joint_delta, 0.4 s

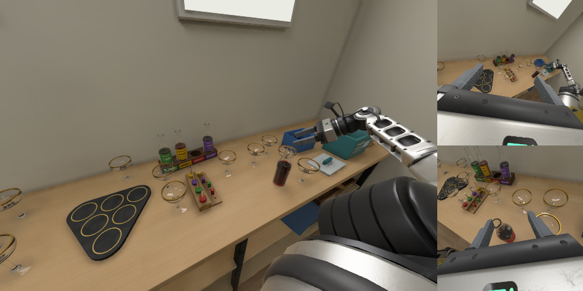R joints 118 120 -102 74 -55 76 -70, 279 -647 233, 77 29 -57, 35 -94 0, 72. L joints 115 84 -59 112 -45 68 3, 343 237 568, 52 -78 -33, -78 -60 19, 110. Torso joints 482. Base. Head -42 32. Camera 107 -59 527, 63 -56 -53, -67 -75 0

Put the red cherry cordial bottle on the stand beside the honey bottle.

R535426448352546667327500 E499500
